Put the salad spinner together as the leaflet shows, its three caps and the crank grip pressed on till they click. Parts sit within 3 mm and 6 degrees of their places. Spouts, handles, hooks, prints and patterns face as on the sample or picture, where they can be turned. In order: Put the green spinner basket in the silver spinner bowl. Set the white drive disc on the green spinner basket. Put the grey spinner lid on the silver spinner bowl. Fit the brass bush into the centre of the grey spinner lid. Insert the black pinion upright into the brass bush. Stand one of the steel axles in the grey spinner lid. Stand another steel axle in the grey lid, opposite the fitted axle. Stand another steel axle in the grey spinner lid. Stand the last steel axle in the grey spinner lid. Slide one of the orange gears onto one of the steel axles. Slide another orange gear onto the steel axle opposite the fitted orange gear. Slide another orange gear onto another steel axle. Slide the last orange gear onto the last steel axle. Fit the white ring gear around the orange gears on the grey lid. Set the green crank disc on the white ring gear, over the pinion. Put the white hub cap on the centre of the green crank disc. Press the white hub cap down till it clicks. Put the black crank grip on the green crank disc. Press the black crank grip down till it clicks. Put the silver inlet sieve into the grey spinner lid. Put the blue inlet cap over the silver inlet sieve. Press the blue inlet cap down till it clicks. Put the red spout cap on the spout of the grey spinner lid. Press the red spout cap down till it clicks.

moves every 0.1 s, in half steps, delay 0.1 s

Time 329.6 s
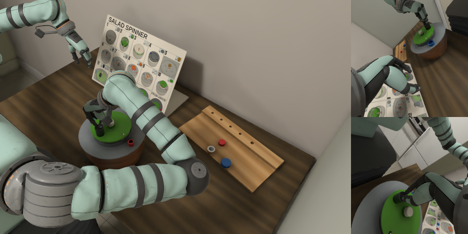C548 R447673394501600500408501540000t513531604i514549605m506537562e515655338 L423666460500600500412500548024t513486604i513436605m506464562e334637459

R500530500
R500498500t500497502
Rt500501500i500495498
Rt500506498i501492497m500499498
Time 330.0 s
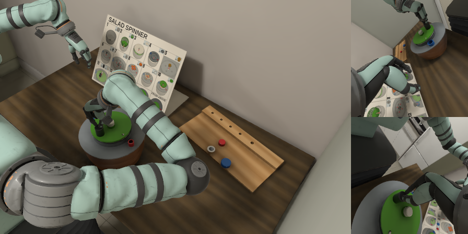C548 R447673394501600500408501540000t513530605i513549605m506537562e516655338 L423667460500600500412500548024t513486604i513436605m506464562e334637459

Rt500508497i501492497m500500497
Rt500508497i501494498
Rt501507498i501495499m500500497
R498496499500502500500t500496501i499506502m500500502
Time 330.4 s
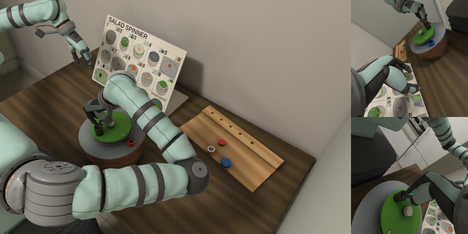C548 R447674394500600500408500540000t513534603i514543603m506537559e516655338 L423666460500600500412500548024t513486604i513436605m506464562e334637459

R510480501500510500500m500500503
R531470500502518501500t500493501i499508501
R564484502502526501500t500489501i499511501
R591504504500532500500t500485500i499514500
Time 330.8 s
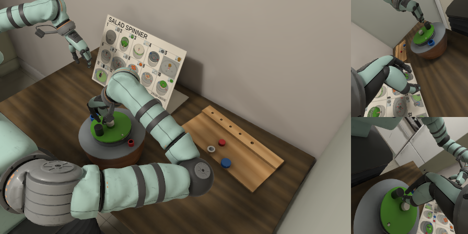C548 R452670395500600500413500549002t513529604i513550605m506537562e517652336 L423666460500600500412500548024t513486604i513436605m506464562e334637459

R602514504500534500500t500486500i500513500
R605516506500534500500i500509500e507510437
R603518509501534498500
R601522508501534498500
